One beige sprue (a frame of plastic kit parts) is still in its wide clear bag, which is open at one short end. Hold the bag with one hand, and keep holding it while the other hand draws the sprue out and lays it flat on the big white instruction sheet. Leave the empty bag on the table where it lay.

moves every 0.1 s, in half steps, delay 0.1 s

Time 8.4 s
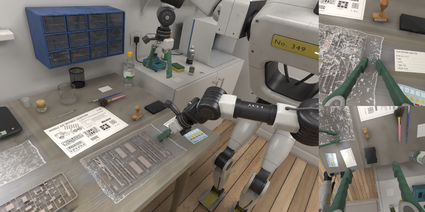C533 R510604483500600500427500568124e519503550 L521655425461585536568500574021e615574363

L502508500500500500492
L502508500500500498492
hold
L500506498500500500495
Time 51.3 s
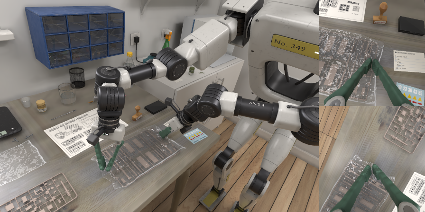C533 R471648369497598480400499509000e520577445 L521652425461585536568500573001e615573362

R502504500508464501500
R502504498508466503500 L500498500
R500506500508466503500
R500506500508466503500e504476482 L500498500
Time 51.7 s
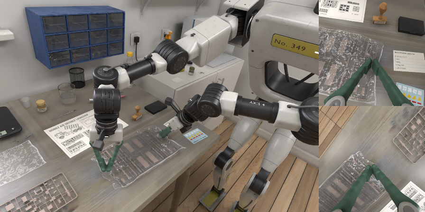C533 R472649369501599486402498483000e519568441 L521652425461585536568500573001e615572362

R498506500508466505500e507490487 L500498500
R500506498508466505500e509500489
R498504498508464503500e511502489
R500508500508464503500 L500500500
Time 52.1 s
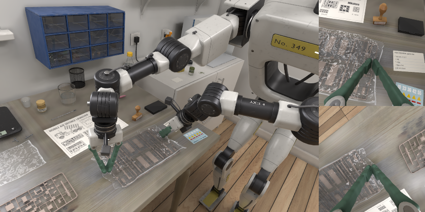C533 R472650369502600492409498458000e520564437 L521651425461585536568500573001e615572362

R500508498508466505500e511506489
R498506498508468505500e513512491
R500506498508470503500e515514491
R500502498504476502500
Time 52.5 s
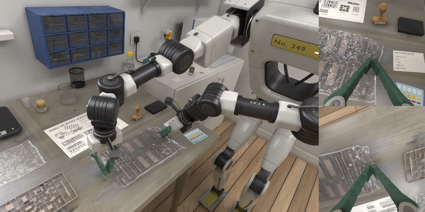C533 R471652369501600498423500437000e522565435 L521651425461585536568500573001e615572362

R500506498504484502500
R498502500502492502500e504506498
hold
hold
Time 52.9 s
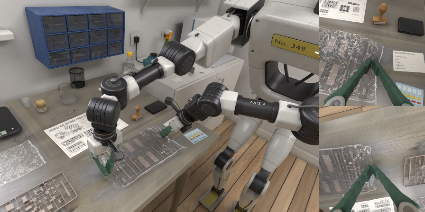C533 R472652368500600500430500429000e524566433 L521651425461585536568500573001e615572362

R498500500
hold
hold
hold
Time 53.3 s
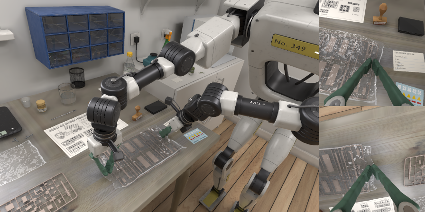C533 R472652368500600500430500429000e524566434 L521651425461585536568500573002e615572362

hold
hold
hold
R500502500
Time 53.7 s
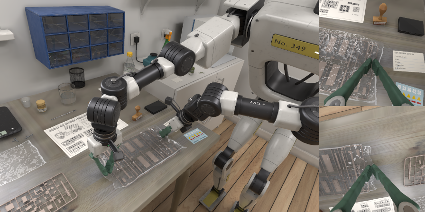C533 R472652368500600500430500429000e524566434 L521651425461585536568500573002e615572362

R504508502
R507514507
R505516506
R504516504
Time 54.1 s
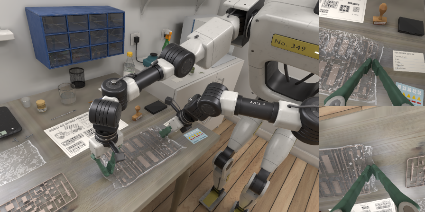C533 R473654369500600500430500429000e524568434 L521651425461585536568500573001e615572362

R504516502
R502514500
R500510500
R500508500
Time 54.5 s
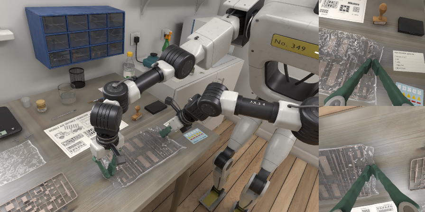C533 R473657370500600500430500429000e525570435 L521651425461585536568500573001e615572362

R500508500
hold
hold
hold
